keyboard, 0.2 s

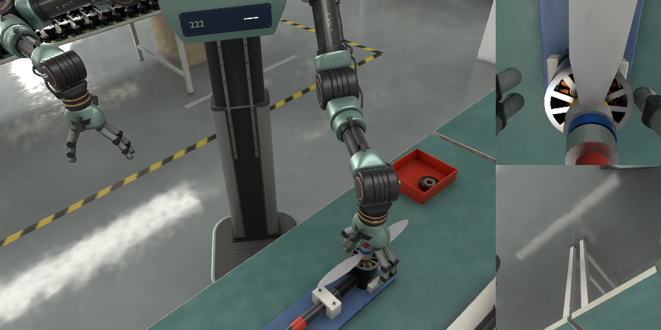R -431 574 780, 0 100 0, 100 0 4, 126, tips 0 -75 146, 12 74 147, -12 74 147. L 202 781 559, 0 100 -3, -59 3 81, 91, tips 0 55 145, 12 -54 147, -12 -54 147. Base. Camera 868, -6 64 77, 100 10 0

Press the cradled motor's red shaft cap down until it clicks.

L> r35
